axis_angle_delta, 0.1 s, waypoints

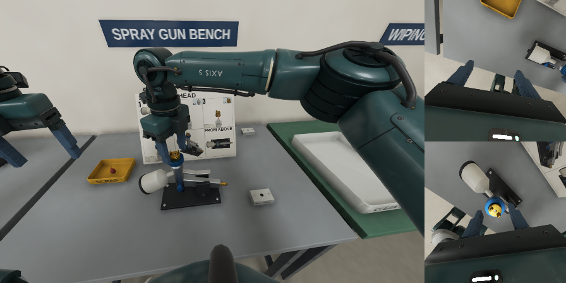R 405 124 202, 0 0 -100, 91 -42 0, 56. L 317 361 257, 0 0 -100, 30 -96 0, 91. Base. Camera 116 5 457, 80 4 -60, 5 -100 0

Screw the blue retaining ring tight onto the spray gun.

right position: 0.0 0.0 -1.0; rotation: 0.68 -0.05 -0.73 0.6
left position: 0.0 -0.1 -0.1; rotation: -0.13 0.36 -0.92 0.2
base: 0.0 0.0 0.0
